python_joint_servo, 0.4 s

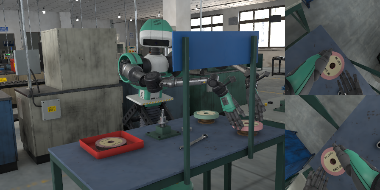R joints 84 7 -65 46 78 -62 114, 704 70 134, 14 92 -38, 36 -40 -84, 28, tips 55 104 75, 27 144 97, 4 150 106, -18 145 98, -39 120 88. L joints 105 34 -111 60 129 -48 96, 698 121 134, 16 -92 -36, -35 -40 85, 30, tips 56 -104 75, 27 -143 97, 4 -154 102, -17 -145 98, -40 -123 85. Torso joints 222. Base. Camera 1604 -1161 475, -82 55 -17, 56 82 -4
right.servo_j([1.460, 0.121, -1.142, 0.798, 1.363, -1.079, 1.993])
right.gripper.move(0.028)
right.move_thumb(0.055, 0.104, 0.075)
right.move_index(0.027, 0.144, 0.097)
right.move_middle(0.004, 0.150, 0.106)
right.move_ring(-0.018, 0.145, 0.098)
right.move_little(-0.039, 0.120, 0.088)
left.servo_j([1.827, 0.591, -1.945, 1.050, 2.250, -0.829, 1.671])
left.gripper.move(0.030)
left.move_thumb(0.056, -0.104, 0.075)
left.move_index(0.027, -0.143, 0.097)
left.move_middle(0.004, -0.154, 0.102)
left.move_ring(-0.017, -0.145, 0.098)
left.move_little(-0.040, -0.123, 0.085)
torso.move(0.222)
base.move(0.000, 0.000, 0.000)

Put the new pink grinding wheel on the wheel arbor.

right.servo_j([1.478, 0.040, -1.146, 0.715, 1.347, -1.068, 1.998])
right.gripper.move(0.016)
right.move_index(0.027, 0.144, 0.096)
right.move_middle(0.004, 0.151, 0.105)
right.move_ring(-0.018, 0.146, 0.097)
right.move_little(-0.040, 0.123, 0.085)
left.servo_j([1.828, 0.547, -1.947, 1.051, 2.228, -0.811, 1.726])
left.move_ring(-0.017, -0.143, 0.099)
left.move_little(-0.040, -0.122, 0.085)
